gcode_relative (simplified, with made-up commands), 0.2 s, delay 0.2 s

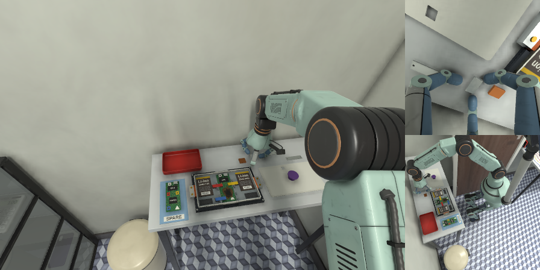R 574 47 802, -1 2 -100, -23 97 2, 43, tips 0 -28 133, 26 15 133, -27 16 133. Base. Camera 69 217 1390, 73 6 -68, 8 -100 0

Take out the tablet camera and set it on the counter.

G91 G1 X-12.6 Y17.1 Z22.5 A0.0 B-0.1 C-8.5 S41.9
